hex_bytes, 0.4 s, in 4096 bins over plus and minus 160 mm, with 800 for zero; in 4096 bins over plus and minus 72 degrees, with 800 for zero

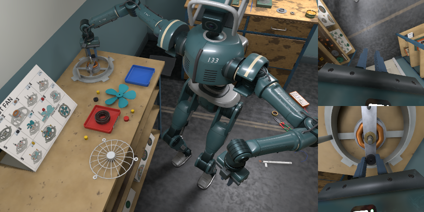R -434 996 1310, 0 100 1, -99 0 -14, 26. L 241 916 430, 0 100 0, 60 0 -80, 20. Base. Camera 1065, -1 75 66, 100 2 0

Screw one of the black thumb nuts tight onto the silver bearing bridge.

7FF8018027FB802D4BFFF800800800800800800D16800800800
